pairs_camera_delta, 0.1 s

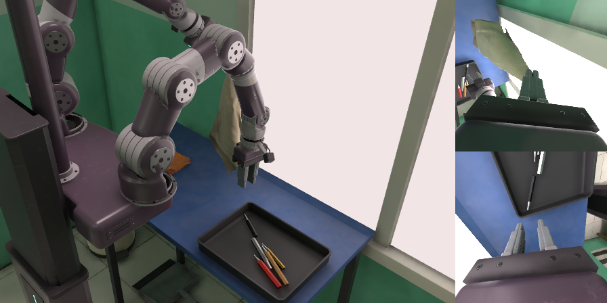R 57 88 1429, -9 85 51, -75 28 -60, 29. L -16 -292 1423, 60 45 66, 58 -82 3, 2. Base. Camera 1041, 1 -82 -58

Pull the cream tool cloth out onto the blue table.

R: position x=+0 y=+0 z=+0 | L: position x=+0 y=+0 z=+0 rotation rx=+0.0 ry=+0.0 rz=-0.1 grip=-2 | base forward=+0 left=+0 turn_left=+0.0
